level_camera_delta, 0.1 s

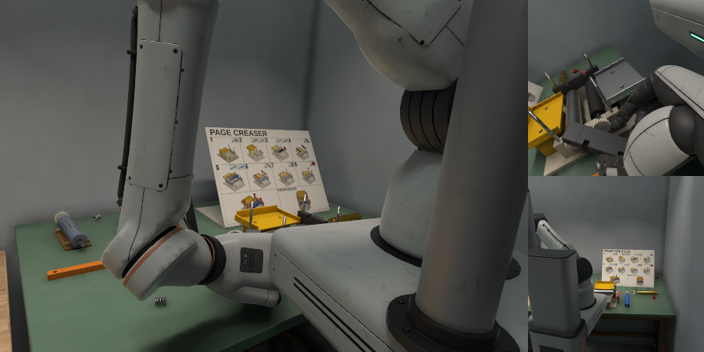R 4 284 588, -6 51 86, 100 -1 7, 24, tips 21 34 177, 22 98 178, 9 62 106, -14 57 94, -30 56 85. Base. Camera 335, 2 20 98, 100 -8 0

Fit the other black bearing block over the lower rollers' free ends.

R500510499499499499500t500500500i499501500m500500500r500500500l501499500 B500500500
